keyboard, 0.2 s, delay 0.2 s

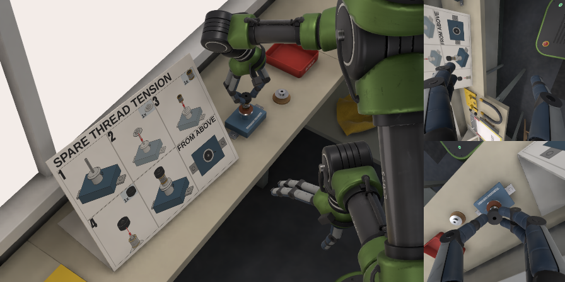R 57 1248 1203, -1 100 -2, -93 -1 -36, 18, tips 0 -19 145, 12 15 146, -12 16 146. L 157 1162 783, -43 82 38, 62 57 -54, 126, tips 0 75 145, 12 -74 147, -12 -74 147. Base. Camera 1349, -2 76 65, 100 2 0

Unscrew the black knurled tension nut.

R> a1 q24 x15
